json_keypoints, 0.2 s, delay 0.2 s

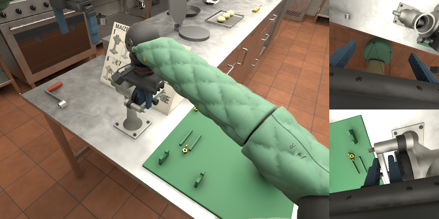R 664 -168 194, 0 0 -100, 8 100 0, 17. L 641 38 378, 0 0 -100, 0 -100 0, 110. Base. Camera 267 -444 620, 65 33 -69, 49 -87 4
{"right": {"points": [663.3, -167.9, 313.7, 662.0, -186.8, 193.8, 665.2, -149.6, 193.7]}, "left": {"points": [640.7, 37.8, 497.6, 640.5, -26.9, 377.5, 640.5, 103.1, 377.7]}, "base": [0.0, 0.0, 0.000]}

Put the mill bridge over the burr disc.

{"right": {"points": [663.8, -170.5, 339.9, 662.5, -189.7, 219.9, 665.8, -151.4, 219.9]}, "left": {"points": [641.1, 37.4, 497.4, 641.0, -27.4, 377.3, 641.0, 102.6, 377.5]}}
